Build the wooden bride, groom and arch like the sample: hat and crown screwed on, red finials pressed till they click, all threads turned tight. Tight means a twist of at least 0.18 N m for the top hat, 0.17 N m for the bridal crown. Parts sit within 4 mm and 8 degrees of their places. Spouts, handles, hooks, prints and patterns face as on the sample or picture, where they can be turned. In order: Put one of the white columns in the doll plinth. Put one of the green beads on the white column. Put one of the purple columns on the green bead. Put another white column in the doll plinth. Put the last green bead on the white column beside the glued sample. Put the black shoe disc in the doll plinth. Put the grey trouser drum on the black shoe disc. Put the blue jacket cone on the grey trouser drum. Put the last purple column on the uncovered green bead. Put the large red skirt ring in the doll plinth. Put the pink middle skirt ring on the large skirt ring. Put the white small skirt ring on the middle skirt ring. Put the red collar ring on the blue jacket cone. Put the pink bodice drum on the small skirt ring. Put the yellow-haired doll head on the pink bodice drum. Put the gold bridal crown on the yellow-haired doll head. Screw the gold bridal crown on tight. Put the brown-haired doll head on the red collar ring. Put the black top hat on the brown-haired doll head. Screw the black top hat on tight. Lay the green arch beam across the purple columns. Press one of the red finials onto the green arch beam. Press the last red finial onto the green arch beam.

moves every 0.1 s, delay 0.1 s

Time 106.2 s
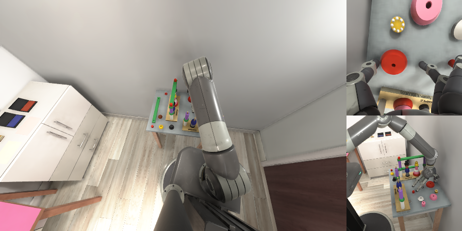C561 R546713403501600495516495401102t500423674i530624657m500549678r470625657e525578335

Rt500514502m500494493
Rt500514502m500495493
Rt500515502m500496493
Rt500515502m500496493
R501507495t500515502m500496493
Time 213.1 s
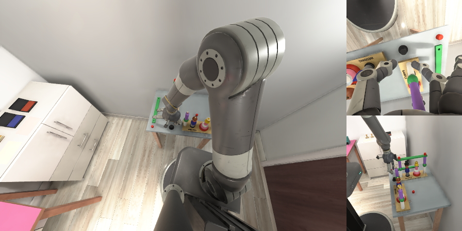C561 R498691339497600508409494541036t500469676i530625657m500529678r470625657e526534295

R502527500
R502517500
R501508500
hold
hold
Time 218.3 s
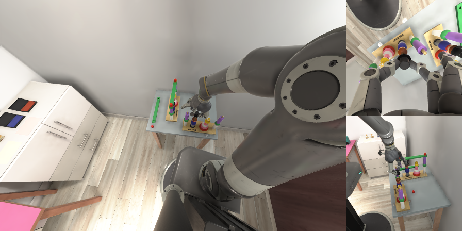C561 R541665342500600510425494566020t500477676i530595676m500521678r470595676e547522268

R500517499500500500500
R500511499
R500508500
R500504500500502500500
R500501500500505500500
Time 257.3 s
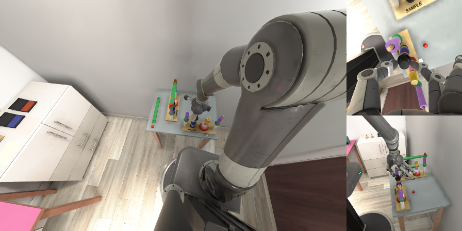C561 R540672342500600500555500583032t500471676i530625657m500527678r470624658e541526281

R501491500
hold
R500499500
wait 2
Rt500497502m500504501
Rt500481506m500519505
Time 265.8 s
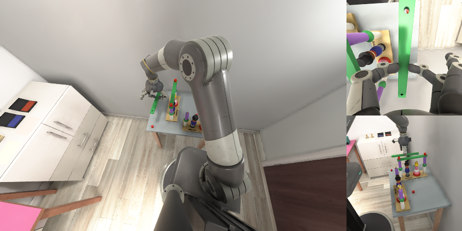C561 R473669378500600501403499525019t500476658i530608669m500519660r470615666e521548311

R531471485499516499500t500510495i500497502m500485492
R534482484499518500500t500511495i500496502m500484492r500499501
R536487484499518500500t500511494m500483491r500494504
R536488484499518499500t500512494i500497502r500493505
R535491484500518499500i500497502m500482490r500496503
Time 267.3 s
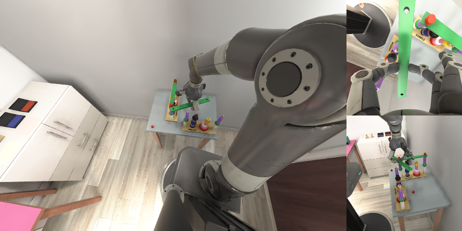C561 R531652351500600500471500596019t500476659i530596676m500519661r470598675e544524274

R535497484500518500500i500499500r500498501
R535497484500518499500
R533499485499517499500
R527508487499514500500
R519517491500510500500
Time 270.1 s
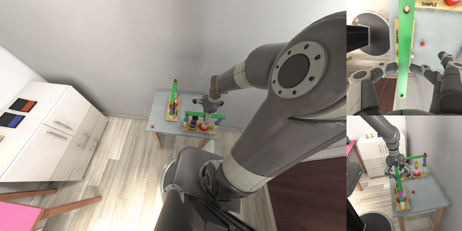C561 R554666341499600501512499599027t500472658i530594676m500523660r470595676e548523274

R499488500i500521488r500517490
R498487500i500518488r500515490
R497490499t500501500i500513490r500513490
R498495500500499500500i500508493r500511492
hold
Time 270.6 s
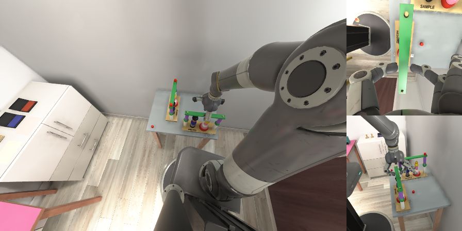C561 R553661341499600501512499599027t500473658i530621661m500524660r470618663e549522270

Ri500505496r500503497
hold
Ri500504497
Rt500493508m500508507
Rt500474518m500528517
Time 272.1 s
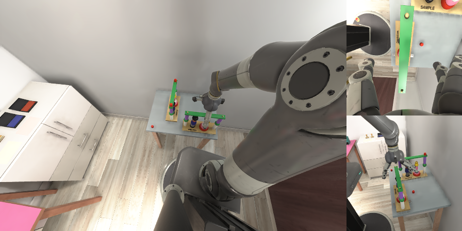C561 R553661341499600501511499599152t500408676i530623659m500589678r470624657e549522270

R489477500500499500500t500510500m500489500
R478473500500498500500t500508499m500489500
R468481500500496500500t500507500m500489500
R460493500499495500500t500506500m500489500
R457501500499495500500t500507500m500489500
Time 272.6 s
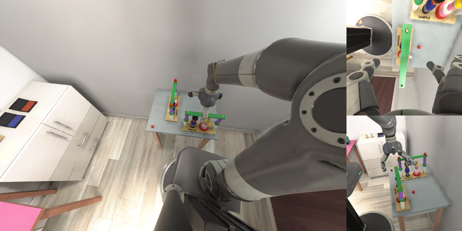C561 R544650341500600502508498600122t500424676i530623659m500570678r470624657e548521261

R456504501500495500500t500507500m500488500
R457504501500495500500t500508499m500488500
R457505500500495501500t500508499m500488500
R457506500500495501500t500508499m500488500
R457505500500494501500t500509500m500488500
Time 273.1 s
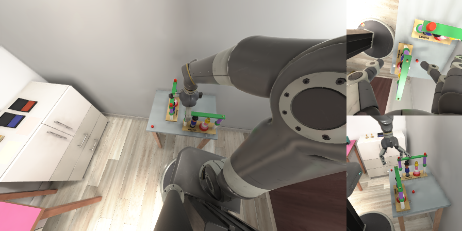C561 R519651341500600501498499600095t500434676i530623659m500553678r470624657e544522266

R457505500500494501500t500509500m500488500
R457505500500495500500t500510500m500488500e483505514
R457508500500495500500t500510500m500488500
R458512500500495501500t500510500m500488500
R462517501500496501500t500512500m500495500
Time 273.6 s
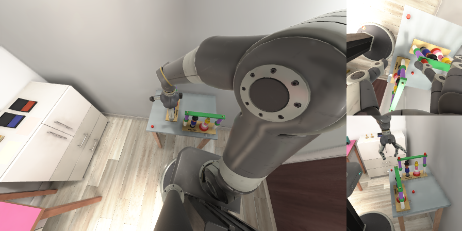C561 R495655341501600500487500599066t500446676i530623659m500536678r470624657e535524275

R465522501500496501500t500512500m500495500
R470530500500496501500t500512500m500497500
R477536500500497500500t500512500
R481538500500498501500t500512500m500498500
R482539500501498501500t500502500m500495499
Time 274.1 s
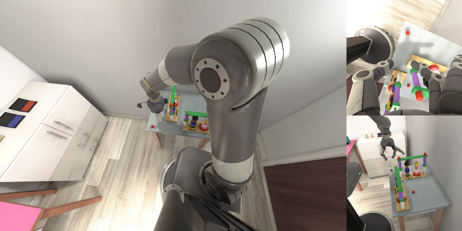C561 R477669341501600499480501598042t500462676i530623659m500527678r470624657e523532288

R482539500501498501500t500507498i500499501m500486496r500497503
R482539500501498501500t500502500i500502498m500499500r500501500
R482540500500498500500t500509498i500500499m500491497r500497503
R483539501500498500500t500503501i500502498m500508502r500501499
R484535501501498501500i500504496
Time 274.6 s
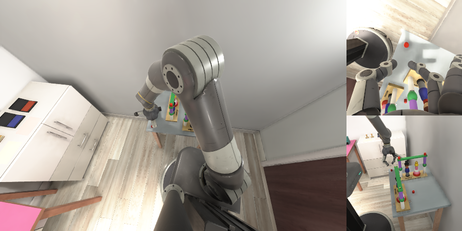C561 R466692341501600499476501597027t500470675i530622659m500520677r470624658e510544300

R487530500501498501500i500503497
R491521499i500505496
R496513500i500503497
R499506501i500503497
Ri500505496
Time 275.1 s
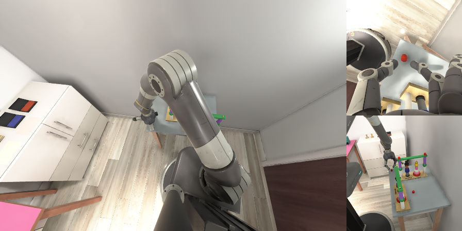C561 R460706341501600499474501597031t500472676i530621660m500526678r470624657e501554306

Ri500503497
hold
Ri500504496
hold
Ri500505496
Ri500505496
R500501499
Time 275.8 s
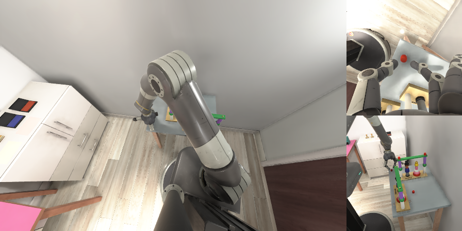C561 R460707341500600500474500597031t500472676i530622659m500526678r470624657e501554306

R499507499500499500500i500501499
R499513499t500505500m500496500
R499514500t500506500m500495500
R500512500
R501507500t500506500m500495500
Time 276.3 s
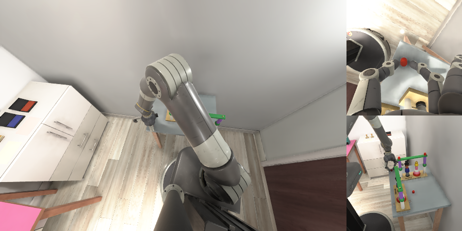C561 R460712341500600500473500596024t500476676i530623659m500523678r470624657e499558308

Rt500506500i500502498m500495500
Rt500506500m500495500
Rt500503499m500496499
Rt500506497i500499501m500489495r500495505
R500495499t500510495i500495504m500482492r500493506
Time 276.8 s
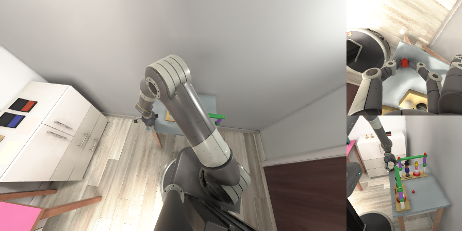C561 R460713341500600500473500596018t500480677i530622659m500521679r470624657e498559308

R501488499t500511495i500492507m500482492r500493506
R504477500500501500500t500512495i500491507m500482493r500491507
R508469501500502500500i500492506r500493505
R512460501500503500500t500511496i500492505r500495503
R517455500500504500500i500494504
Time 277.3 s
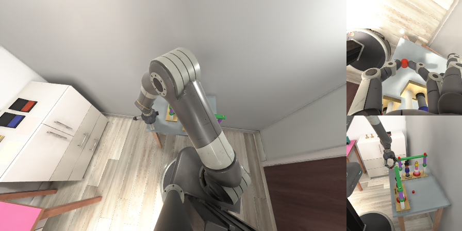C561 R462701341500600500475500597015t500480675i530612667m500519678r470609670e503552305

R518453501500504500500i500494504r500501499
R518453501499504500500i500494504
R518454501499504499500
R519454501499504499500i500498501
R521454501499505499500
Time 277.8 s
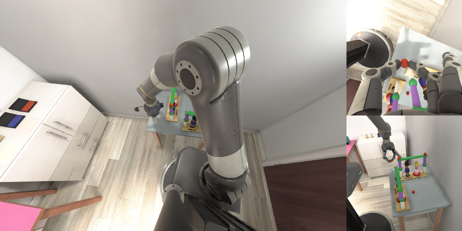C561 R472675342500600501483499598015t500480675i530603673m500519678r470603673e518536292

R524456501499506500500
R533465502500507500500i500499500
R541473502499509499500
R544477502499510499500i500498501
R545478503500511499500i500496502r500505497
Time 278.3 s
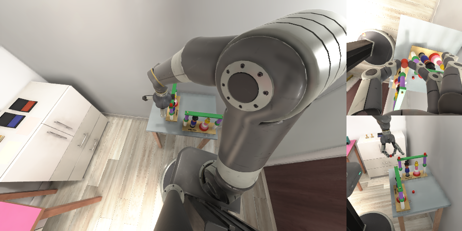C561 R490655342499600500497500600015t500480675i530602673m500519678r470603673e532526278

R546478502500511499500
R546479503499510499500
R546480503499510500500
R544484503500510500500i500498501
R537497502500508499500
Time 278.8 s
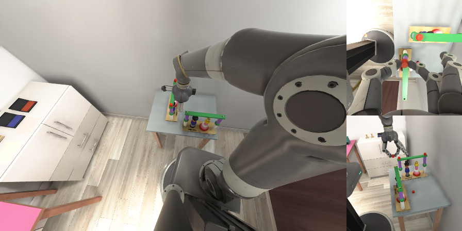C561 R515644344499600500517500599015t500480675i530598675m500519678r470607671e543522266

R528510501499506499500
R516514502499504499500
R506512501
hold
R500502500
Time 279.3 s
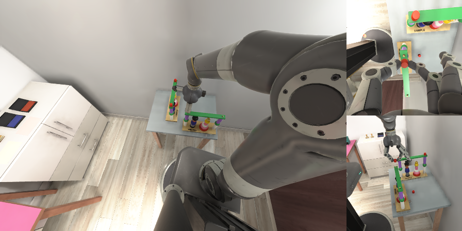C561 R526648344500600500525501597015t500480675i530597676m500519678r470608671e544522266

hold
hold
hold
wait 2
R500506499501500500500t500510496i500499500m500484494
R499512498t500509497m500485495
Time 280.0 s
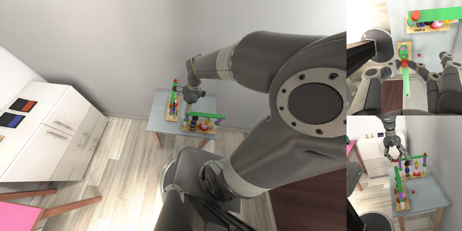C561 R526648345500600500525500597015t500480675i530597676m500519678r470608671e544522266

R499516499501500500500i500499500m500486495
R500518499t500508497i500499500
R500515499m500487495
R500510500
R500507500
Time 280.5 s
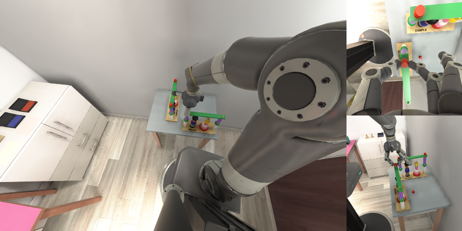C561 R525657344500600501525499597016t500480675i530595676m500520678r470608671e543523270

R500506500t500507498
R500504499m500487496
hold
R500500500
hold
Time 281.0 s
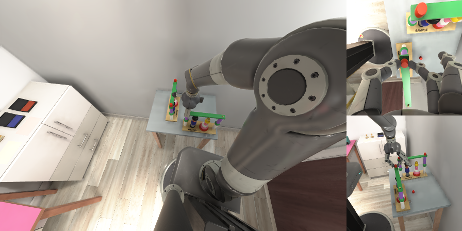C561 R525659344500600501525499597016t500480676i530595676m500520678r470608671e542523272

Rt500510496i500502499m500483493r500502499
Rt500520491i500505498m500470485r500503498
R500501500t500529485m500456474
R500503500t500530485i500501500r500501499
R500505500i500498501
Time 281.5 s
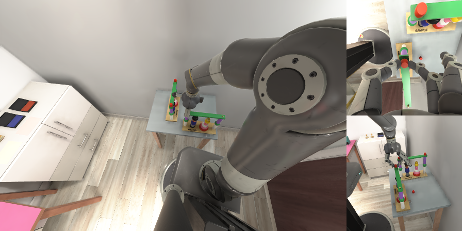C561 R525660344500600501525499597014t500481675i530599674m500519677r470610669e542523272

R500505500t500528486i500496501r500499501
R500506500i500497501r500497502
R500506500r500496503
R500506500r500497501
hold
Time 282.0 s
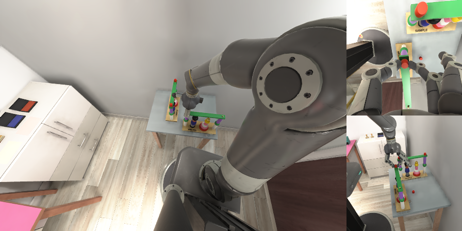C561 R525660344500600501525499597013t500482675i530595676m500519677r470606671e542523273

hold
R500508500i500499500r500496502
R500509500r500493504
R500509500
R500510500
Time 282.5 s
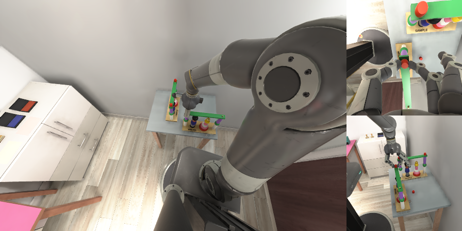C561 R525661344500600502525499597013t500482674i530594676m500519677r470601674e542523274

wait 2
R500508500
R500506500
R500504500
R500501500
R500500500
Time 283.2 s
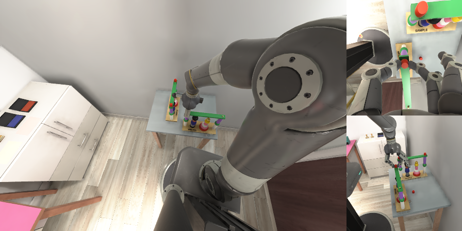C561 R525660344500600501525499597013t500482674i530594676m500519677r470598675e542523273

R500498500
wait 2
R500499500t500522490m500466483r500499500
R500500500t500508497m500488496
Rt500499500m500501500r500501500
Rt500498500m500502500r500501500
Rt500497500m500503500
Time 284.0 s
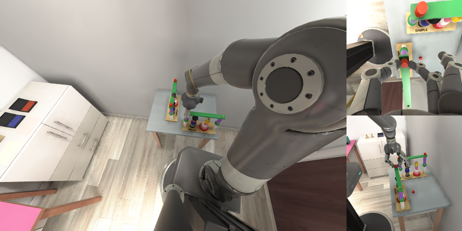C561 R525660344500600501525499597017t500479675i530594676m500520678r470598675e542523273

Rt500497500m500503500
Rt500496500i500502499m500503500r500501499
Rm500501500
R500498500t500496500i500516492m500502500r500514492
R500491500i500520489m500502500r500516490
R503483502t500497500r500520486
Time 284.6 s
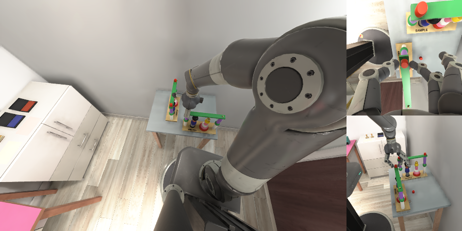C561 R525660344500600501525499597025t500475675i530598674m500524678r470601674e542523273

R513475510500502500500i500516489m500502500r500514489
R522474520500503500500i500511491r500510492
R530491527499503500500i500508493r500506495
R534513530499504500500i500503497
R533529530499504500500i500505496
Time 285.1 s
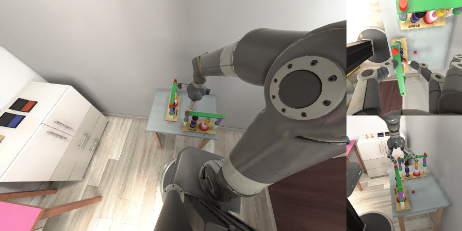C561 R534650352500600501528499596031t500472675i530621661m500526678r470623659e545523272

R529537526500503500500i500505496e496515543
R525543522501503499500i500505496e497518543
R520546518501502499500e500520542
R516549513500502500500
R511551509
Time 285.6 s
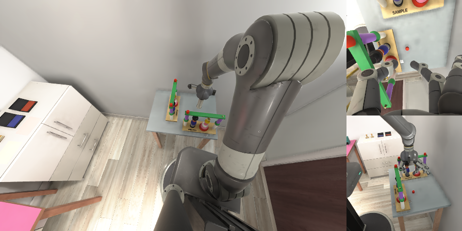C561 R549671365500600499534501594031t500472675i530624657m500526678r470624657e544532296

R505553504
R501552501
R499547500
R499539500
R499526499
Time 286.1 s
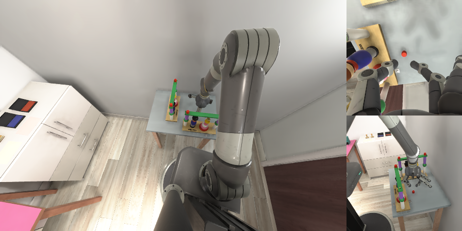C561 R552699368500600499535501594031t500472675i530625657m500526678r470624657e545546315

R499515499
R499507499
R500502499501500500500
hold
R500499500
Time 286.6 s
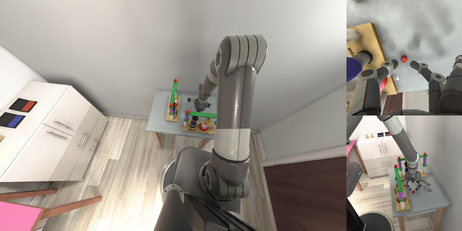C561 R552707368500600500535500594031t500472675i530625657m500526678r470624657e546551320

hold
hold
R500501500
R500507500
R500514501t500503500m500497500
R500515501t500504500m500496500
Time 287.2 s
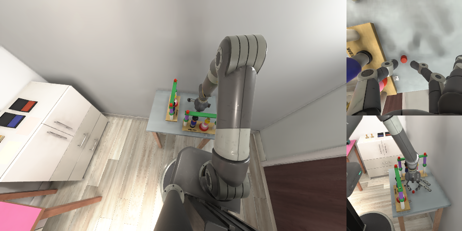C561 R552708368500600500535500594031t500472675i530625657m500526678r470624657e546552321

R500512500
R500506499t500504500m500496500
R500502499t500504500m500496500
Rt500504500m500496500
R500500500t500504500m500496500
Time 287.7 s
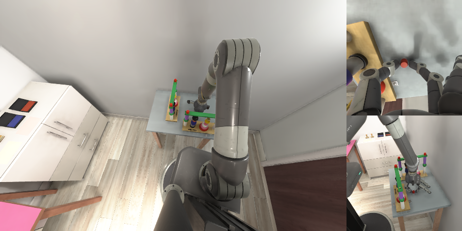C561 R552713368500600500535500594021t500477675i530625657m500521678r470624657e546555324

Rt500501500i500499501m500498499
Rt500505498i500495504m500491497r500496503
Rt500509497i500493506m500485494r500493506
Rt500510496i500493506m500483494r500493506
Rt500511496i500492506m500483494r500492506
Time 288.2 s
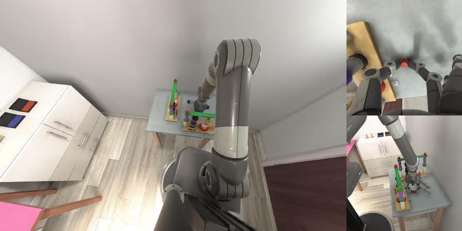C561 R552713368500600500535500594016t500479675i530619662m500518677r470619662e546555324

Ri500492506r500492506
Ri500492506r500492506
R500499500i500492505r500492505
R500494500i500492505r500492505
R500486500i500492505r500493504
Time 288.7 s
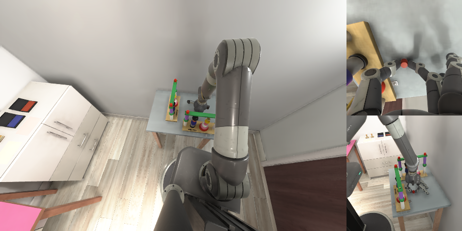C561 R552713368500600500535500594016t500479675i530608669m500518678r470608670e546555324

R500474500i500492505r500492504
R500463499
R500453499i500496502r500494503
R500448500r500494502
R502447498
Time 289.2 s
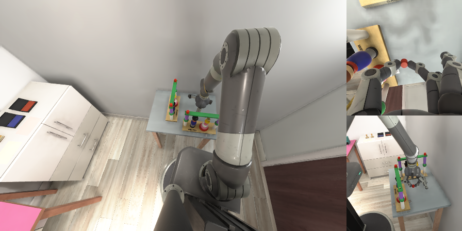C561 R552693368500600501535499594016t500479675i530599675m500518678r470598675e545544314

R505448495i500499500r500497501
R513451487499499500500
R521456479499497500500i500498501
R525459474499497500500i500497501
R526460473499498500500
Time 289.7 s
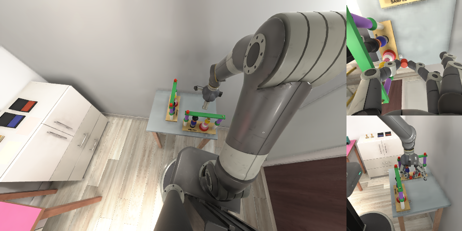C561 R560664359500600501532499595016t500479675i530597676m500518678r470595676e548528287

R526461473499498500500
R527463472499497499500
R528464471499497499500
R528469471498497500500
R527487474498498500500
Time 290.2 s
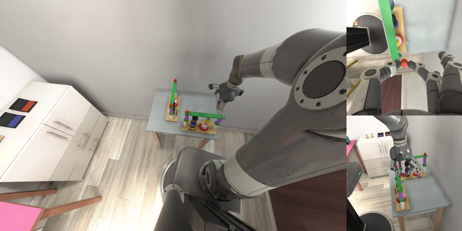C561 R573645346500600501528499596016t500479675i530595676m500518678r470595676e551522267

R523506478499498500500
R514513486
R506512494
R502507499
hold
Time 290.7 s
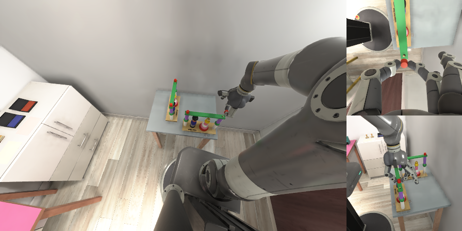C561 R582648337500600500525500597016t500479675i530595676m500518678r470595676e553521262

R500500500
hold
hold
hold
hold
R500506500t500509497m500485495
